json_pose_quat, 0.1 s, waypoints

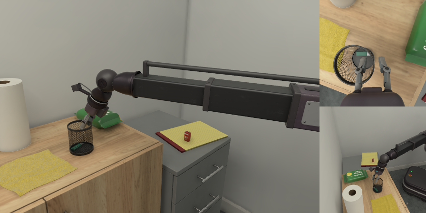R 386 900 202, 17 45 -88, 93 -37 0, 28. Camera -459 676 601, 93 -4 -36, -3 -100 3
{"arm": {"position": [0.386, 0.900, 0.202], "rotation": [0.140, -0.801, -0.545, -0.204], "gripper": 0.028}}

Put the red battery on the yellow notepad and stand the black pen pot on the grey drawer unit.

{"arm": {"position": [0.385, 0.900, 0.202], "gripper": 0.000}}
